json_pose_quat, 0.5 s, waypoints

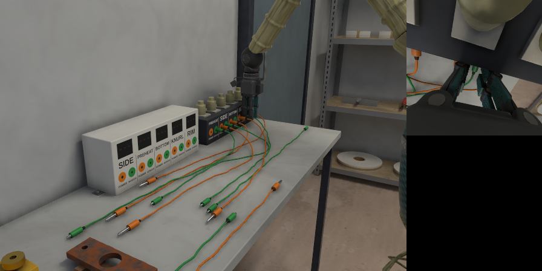R 629 -601 57, 1 -2 -100, -28 -96 1, 24. Camera 423 799 433, 26 -91 -32, -96 -28 -1
{"arm": {"position": [0.629, -0.601, 0.057], "rotation": [0.007, 0.990, -0.141, 0.006], "gripper": 0.024}}

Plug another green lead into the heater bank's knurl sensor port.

{"arm": {"position": [0.624, -0.600, 0.071], "rotation": [0.008, 0.990, -0.141, 0.007], "gripper": 0.056}}
